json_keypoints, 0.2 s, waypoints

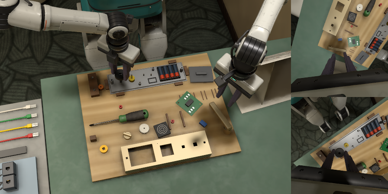R 350 -73 878, 1 0 -100, 68 74 0, 39. L 544 230 949, 0 0 -100, -83 -56 0, 34. Base. Camera 957 -140 1904, -43 12 -89, 21 98 3
{"right": {"points": [348.8, -72.1, 998.3, 329.8, -94.3, 878.3, 369.6, -50.9, 878.4]}, "left": {"points": [544.7, 230.8, 1069.0, 521.9, 215.4, 949.1, 566.7, 245.5, 948.9]}, "base": [0.0, 0.0, 0.000]}

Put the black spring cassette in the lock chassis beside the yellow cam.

{"right": {"points": [348.9, -72.1, 993.9, 333.2, -91.0, 873.9, 366.5, -54.2, 874.0]}, "left": {"points": [544.4, 230.8, 1069.1, 521.8, 215.4, 949.1, 566.6, 245.5, 949.0]}}
